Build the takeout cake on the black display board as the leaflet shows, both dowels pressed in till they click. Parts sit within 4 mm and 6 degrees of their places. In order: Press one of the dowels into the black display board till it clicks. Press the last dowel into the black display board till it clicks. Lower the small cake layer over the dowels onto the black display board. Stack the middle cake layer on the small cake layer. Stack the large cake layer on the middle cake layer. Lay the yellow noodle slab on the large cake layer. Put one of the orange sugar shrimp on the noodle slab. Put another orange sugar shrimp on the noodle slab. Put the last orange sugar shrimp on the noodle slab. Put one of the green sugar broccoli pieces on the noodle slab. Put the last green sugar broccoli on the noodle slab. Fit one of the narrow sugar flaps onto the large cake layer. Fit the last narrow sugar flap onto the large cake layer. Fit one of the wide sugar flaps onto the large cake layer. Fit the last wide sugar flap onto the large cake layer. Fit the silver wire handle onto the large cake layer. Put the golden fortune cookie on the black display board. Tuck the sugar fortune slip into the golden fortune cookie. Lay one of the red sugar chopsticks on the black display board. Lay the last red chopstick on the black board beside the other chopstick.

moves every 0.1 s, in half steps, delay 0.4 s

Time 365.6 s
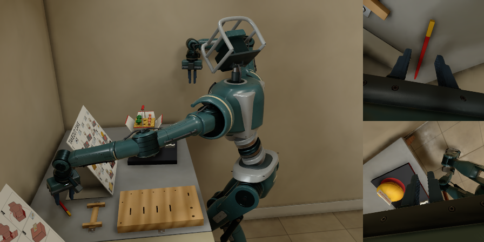C522 R515636725500600500598500481016e590585733 L387696527480595524423500436045e471628516

L486528517
L489524515
L490518513
L494510508
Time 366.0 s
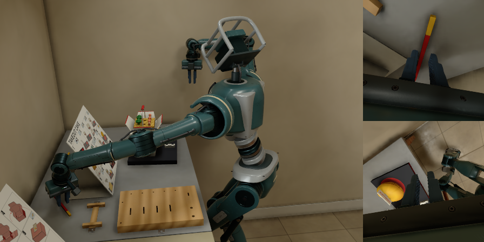C522 R516636725500600500598500481016e590585733 L384701530480595524422500437021e467631521

hold
hold
L498502501502500499497
hold
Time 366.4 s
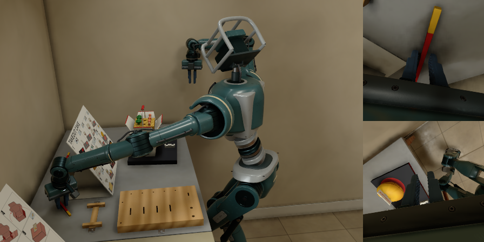C522 R515636725500600500598500481016e590585733 L381706533481595524422500437020e464634526

hold
L500504503500500500497
hold
L501504502500502500497
